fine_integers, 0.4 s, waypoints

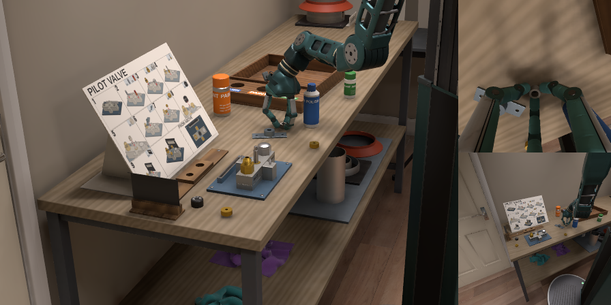R 183 -402 865, 0 0 -100, -93 36 0, 19, tips 0 -18 152, 16 9 152, -15 9 153. Base. Camera 1010 1365 1636, -32 -86 -40, -93 36 -3
18338,-40175,86545,17720,-25928,-24,1920,0,-1767,15197,1581,913,15238,-1539,889,15251,0,0,0

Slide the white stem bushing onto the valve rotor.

18341,-40185,86519,17717,-25925,-13,0,0,-746,14758,201,138,14508,-145,56,14521,0,0,-2
